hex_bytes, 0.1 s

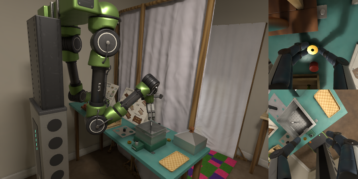R 118 364 908, 13 99 9, 11 8 -99, 69, tips 0 -44 145, 12 43 147, -12 42 147. L -264 617 1491, -3 100 -2, 87 3 50, 25, tips 0 21 145, 12 -20 146, -12 -20 146. Base. Camera 1436, 1 23 97, 100 -6 0

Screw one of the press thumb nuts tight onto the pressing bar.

8008008008008008007378008008008008008008008008007F47F5788800800800B218008638008007AB7FF8007AA7FF800800800
